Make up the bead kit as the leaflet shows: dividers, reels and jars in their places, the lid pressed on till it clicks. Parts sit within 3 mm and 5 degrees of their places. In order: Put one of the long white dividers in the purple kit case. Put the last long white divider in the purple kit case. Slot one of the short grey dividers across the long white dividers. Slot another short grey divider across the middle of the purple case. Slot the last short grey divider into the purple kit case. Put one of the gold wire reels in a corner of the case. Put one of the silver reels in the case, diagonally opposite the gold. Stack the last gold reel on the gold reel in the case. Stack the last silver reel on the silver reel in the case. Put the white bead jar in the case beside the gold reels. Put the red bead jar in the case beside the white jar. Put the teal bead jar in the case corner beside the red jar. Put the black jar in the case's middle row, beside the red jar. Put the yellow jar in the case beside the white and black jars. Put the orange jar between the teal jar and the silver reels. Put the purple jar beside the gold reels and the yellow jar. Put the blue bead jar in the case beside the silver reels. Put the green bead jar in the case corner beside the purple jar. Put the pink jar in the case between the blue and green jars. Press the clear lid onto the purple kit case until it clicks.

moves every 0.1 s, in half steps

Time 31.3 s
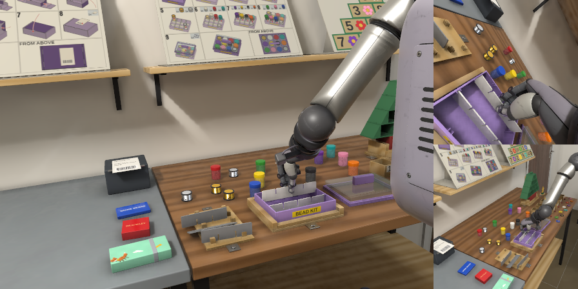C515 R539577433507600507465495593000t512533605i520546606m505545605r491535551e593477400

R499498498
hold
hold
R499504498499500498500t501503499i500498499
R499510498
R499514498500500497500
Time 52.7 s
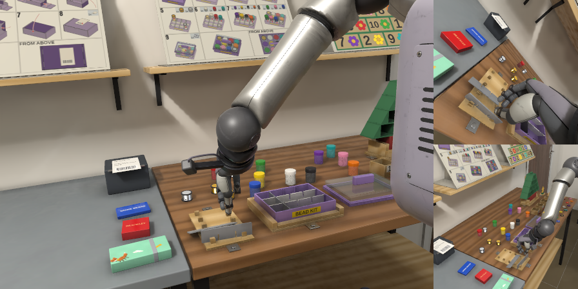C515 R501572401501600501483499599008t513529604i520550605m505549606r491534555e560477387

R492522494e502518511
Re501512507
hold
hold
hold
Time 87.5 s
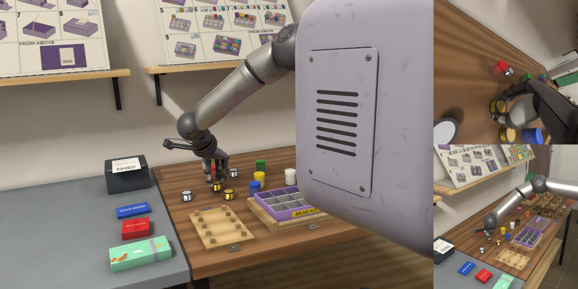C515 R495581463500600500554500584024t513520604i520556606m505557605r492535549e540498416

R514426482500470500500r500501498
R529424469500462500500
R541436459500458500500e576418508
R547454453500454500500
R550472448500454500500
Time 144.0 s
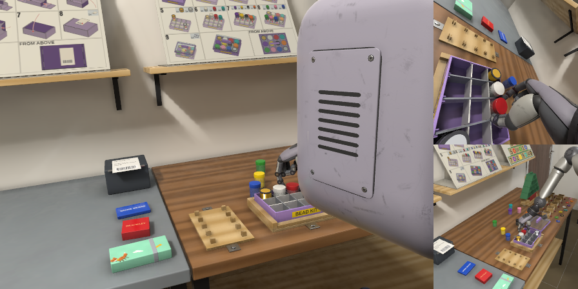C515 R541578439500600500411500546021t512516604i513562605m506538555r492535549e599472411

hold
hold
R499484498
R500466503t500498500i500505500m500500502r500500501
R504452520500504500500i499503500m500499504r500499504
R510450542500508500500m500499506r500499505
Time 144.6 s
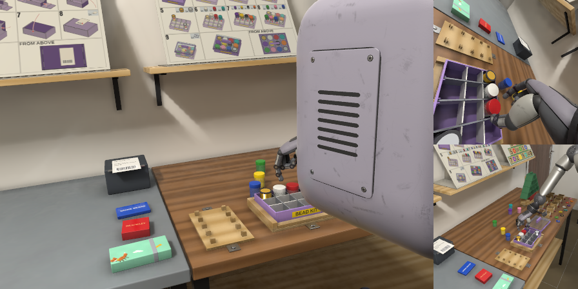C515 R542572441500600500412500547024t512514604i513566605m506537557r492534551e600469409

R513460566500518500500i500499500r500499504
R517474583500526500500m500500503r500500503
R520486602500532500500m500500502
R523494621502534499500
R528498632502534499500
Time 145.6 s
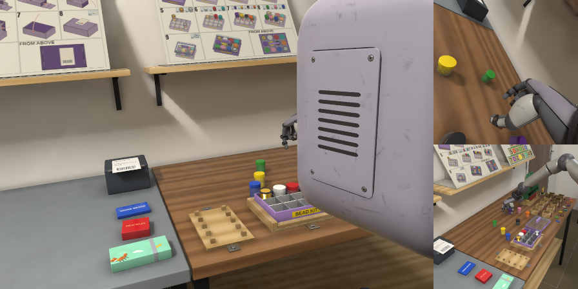C515 R553568491500600499439500579024t512514604i513565605m506537562r492534555e595481417

R527498631502530499500
R524498618502526499500
R517498589503520500500
R512498559503514500500
hold
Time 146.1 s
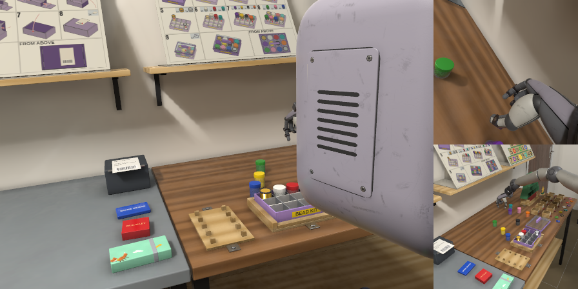C515 R558568511500600499452501588024t512514604i513565605m506537562r492534555e584496424

R501498510
R500498500
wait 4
R500496497
hold
hold
hold
B499496500
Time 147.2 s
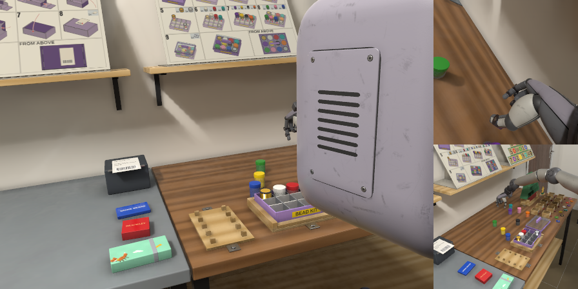C515 R558568512500600500453500588024t512514604i513565605m506537562r492534555e583498424

B496485500
B492470500
B489456501
R510500499 B487447501
B486444501
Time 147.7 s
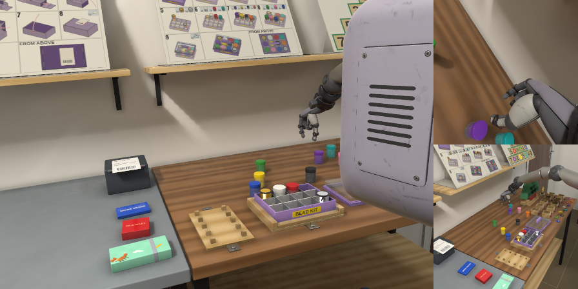C515 R574568517500600500453500588024t512514604i513565605m506537562r492534555e599498429

B486448500
B488457500
B492470500
B497486501
hold
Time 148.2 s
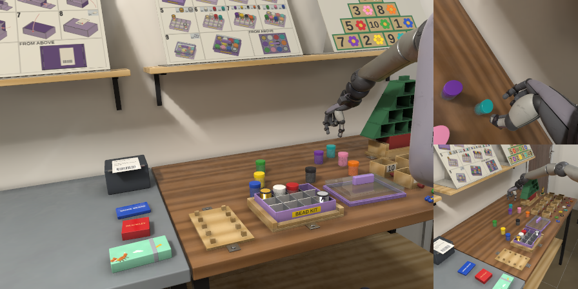C515 R593568524499600500453500588024t512514604i513565605m506537562r492534555e618497436

hold
hold
hold
hold
hold
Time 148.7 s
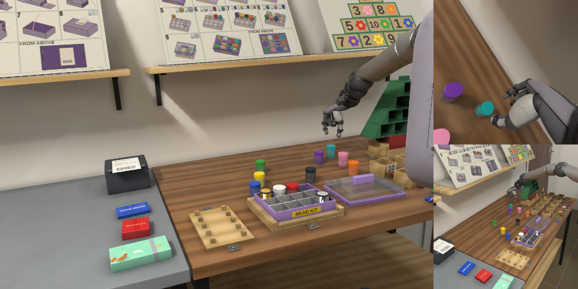C515 R592568524500600500453500588024t512514604i513565605m506537562r492534555e617498436

hold
hold
hold
R497512500
R496526501
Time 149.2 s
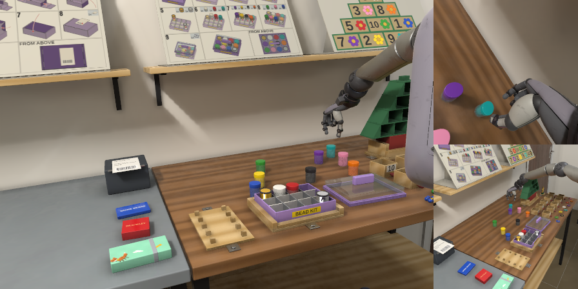C515 R592568524500600500453500588024t512514604i513565605m506537562r492534555e617498436

R496534501
R497530500
hold
hold
hold
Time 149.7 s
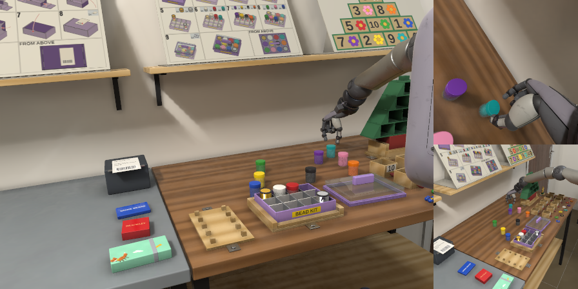C515 R592574524500600500453500588024t512514604i513565605m506537562r492534555e616503436

hold
R499512496
R498526494
R498534494
R497528497
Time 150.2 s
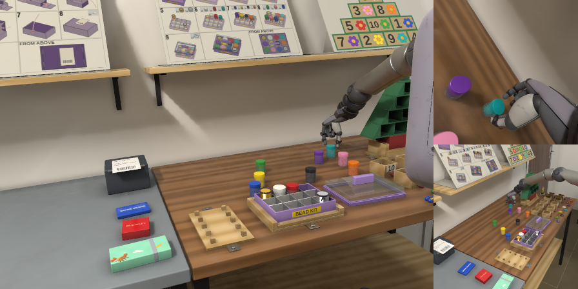C515 R591578524500600500453500588024t512514604i513565605m506537562r492534555e615505436

R499518496
R500506497
hold
Rt501504500i500496500
Rt501505500
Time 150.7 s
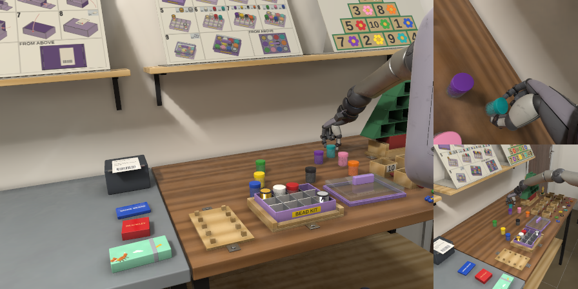C515 R591580524500600500453500588022t513516604i513563605m506537562r492534555e615507436

Rt500505500i500495500
Rt500504500i500496500
Rt500504500i500496500
Rt500501500i500498500
Rt500503499i500496499
Rt500506498i501493498m500500497r500500498
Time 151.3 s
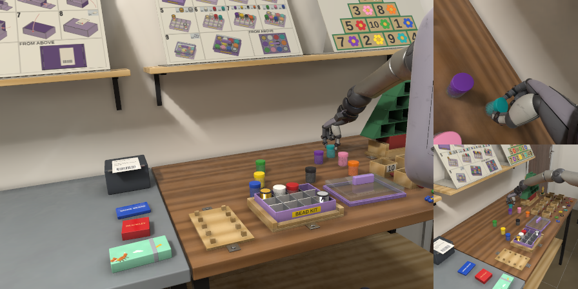C515 R591580524500600500453500588016t513519605i513559605m506537562r492534555e615507436

hold
Rt501508499r500500498
Rm500500497r500500498
Rr500500498
Rm500500497r500500498
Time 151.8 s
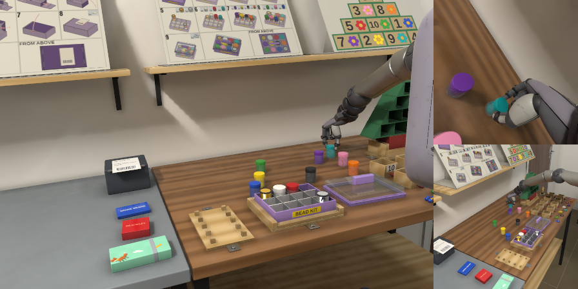C515 R591580524500600500453500588015t513520604i513559605m506537557r492534552e615507436

hold
Ri500493499m500500498r500500498
R497492497
R499480496
R498460494500498500500t500506499i501493499m500501499r500501499
R496438490500494500500
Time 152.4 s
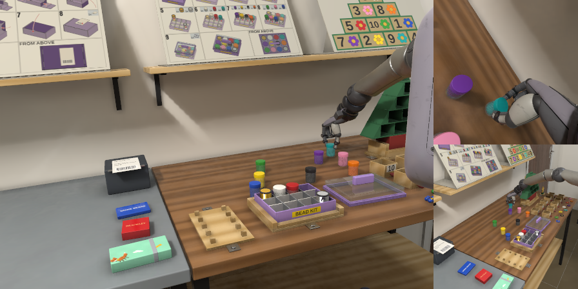C515 R591578524500600500453500588015t513520605i512559605m506537555r492534549e615505436

R486424472500488500500
R475420447500482500500
R463432418500478500500
R453452398500474500500
R444474382500472500500
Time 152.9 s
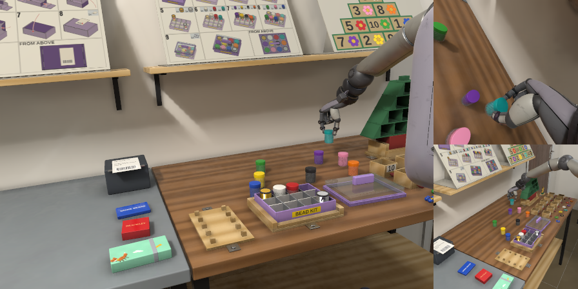C515 R586564513500600501442500581015t513520605i513558605m506538554r492535549e623486432

R440488374500472500500
R438496368497474500500
R438498368497476500500
R436498367497478500500
R436498367500478500500
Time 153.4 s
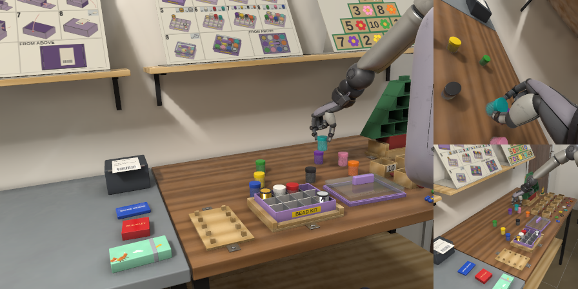C515 R573562486500600500428500569015t513520605i513558605m506538554r492535549e624471425

R436498367500476500500
R438498368500476500500
R437498371499476498500
R439500373497474500500
R441500379497476500500
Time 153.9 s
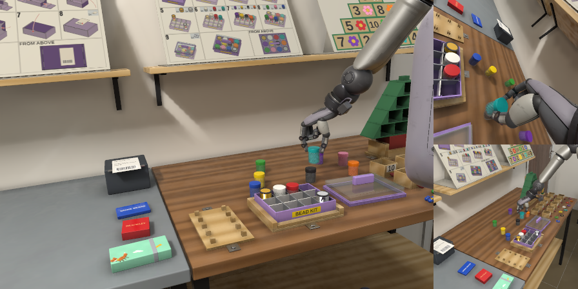C515 R559562459500600500417500556015t513520605i513558605m506538554r492535549e616460420

R446504390498478501500
R457508412500484500500
R471516440500490500500
R485516465500494500500
R493512483
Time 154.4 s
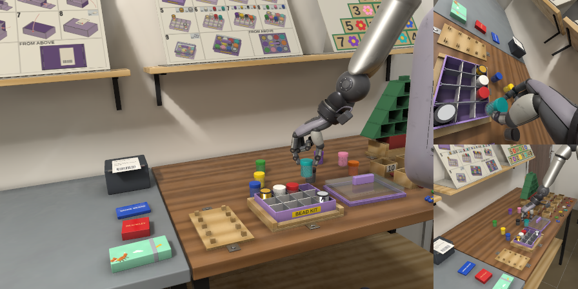C515 R551565442500600500411500546015t513520605i513558605m506538554r492535549e607457417

hold
hold
hold
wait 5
R497498500
hold
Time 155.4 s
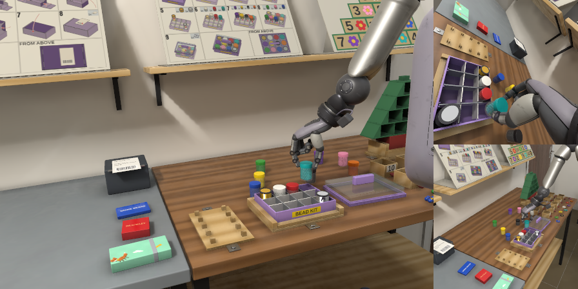C515 R550565442500600500411500546015t513520605i513558605m506538554r492535549e606458418

R497500500
hold
hold
hold
R497506497
R498516494
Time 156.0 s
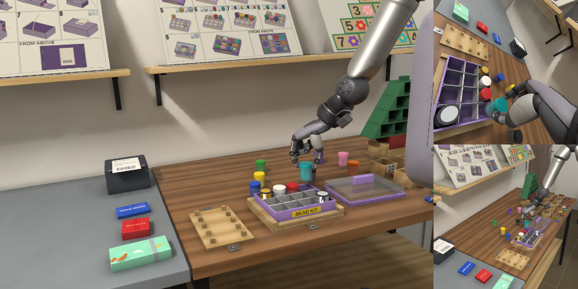C515 R550566442500600500411500546015t513520605i513558605m506538554r492535549e606458418

R496530495
R499540496
R499544498
R499544498
R499536498
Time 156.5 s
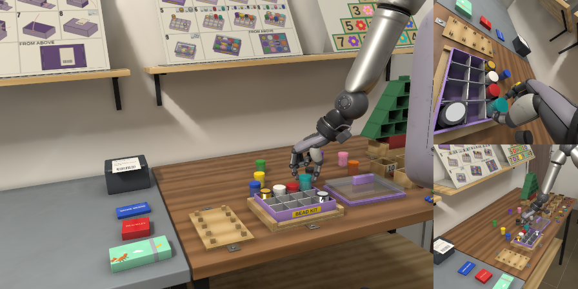C515 R550575442500600500411500546015t513520605i513558605m506538554r492535549e602463422

R500528497t500505499i501495499
Rt500502500i500498500
R499506498t500499500i500501500
Rt500498500i500502500
Rt500497500i500503500
Rt500497500i500503500
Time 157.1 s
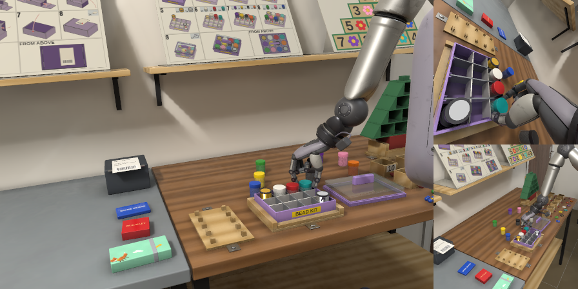C515 R550578442500600500411500546019t512517605i513561605m506538554r492535549e601466424

Rt500497500m500500502r500500501
Rm500499504r500499503
hold
hold
hold
R500484497
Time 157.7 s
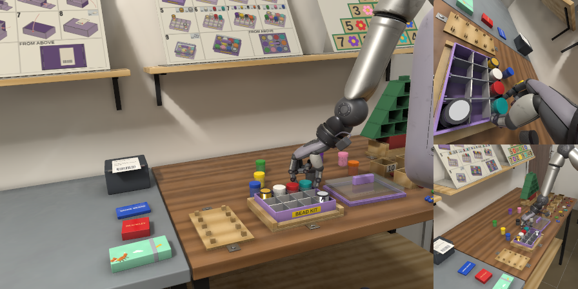C515 R550578442500600500411500546022t512515605i513563605m506537558r492534552e601466424

R500468500t500498500i500502500r500500501
R503454513500494500500m500500502r500500502
R509450529500486500500m500500503r500500503
R514460543500476500500m500500503
R519474555500468500500m500500502
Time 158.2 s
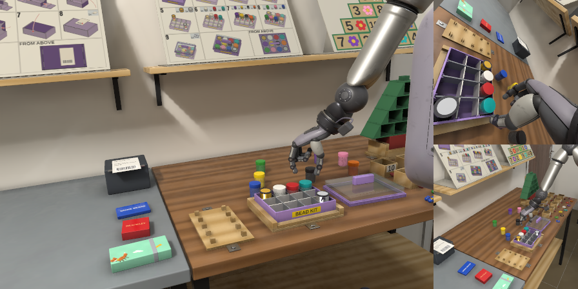C515 R551570445500600500408500540024t512514605i512565605m506537561r492534554e610463423

R523486568500462500500
R528494580500458500500m500500501
R531498584500456500500
R533504583502458499500r500500501
R531510577500462500500
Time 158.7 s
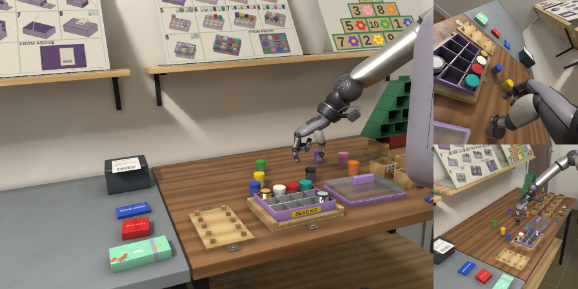C515 R557568461500600500401500511025t512513605i512565605m506536562r492534555e632484429

R525518568500466500500
R518526548500474500500
R511530528501482502500
R504524510
hold
